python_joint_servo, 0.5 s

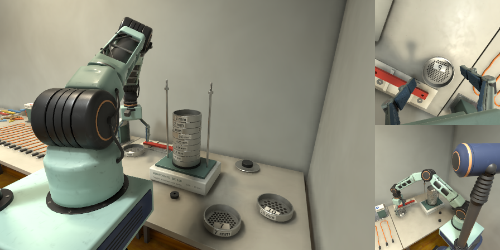R joints -11 58 27 74 -28 55 4, 572 270 66, -1 -1 -100, -62 78 0, 126. Torso joints 345. Base. Camera -240 -299 465, 90 31 -31, 33 -94 2
arm.servo_j([-0.196, 1.011, 0.464, 1.287, -0.483, 0.965, 0.079])
arm.gripper.move(0.126)
torso.move(0.345)
base.move(0.000, 0.000, 0.000)

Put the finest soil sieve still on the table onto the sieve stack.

arm.servo_j([-0.205, 1.042, 0.450, 1.284, -0.492, 0.927, 0.085])
